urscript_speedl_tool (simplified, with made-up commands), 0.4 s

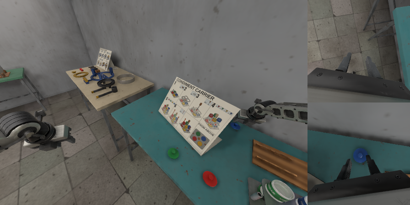R 546 482 450, 17 88 44, 93 0 -37, 44. L -390 411 258, -13 93 34, 94 0 35, 44. Base. Camera 557, 0 60 80, 100 0 0

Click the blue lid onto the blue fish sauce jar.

right: speedl(in_tool([-0.003, 0.005, 0.001, -0.02, 0.00, 0.02]), a=5)
right: rq_move(154)
left: speedl(in_tool([0.000, 0.000, 0.000, 0.00, 0.00, 0.00]), a=5)
left: rq_move(152)
set_base([0.000, 0.000, 0.000])
